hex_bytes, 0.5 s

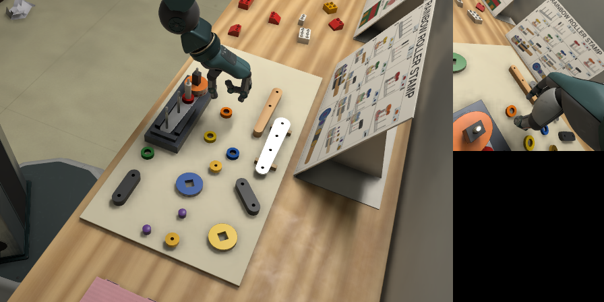R 70 688 716, -1 100 0, 100 1 -5, 29, tips 15 16 124, 15 76 126, 6 43 74. Base. Camera 763, 7 78 63, 100 -10 0

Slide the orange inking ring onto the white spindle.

7FE80F8C0800800800BBC80681680780A7F57FA801802807800800800
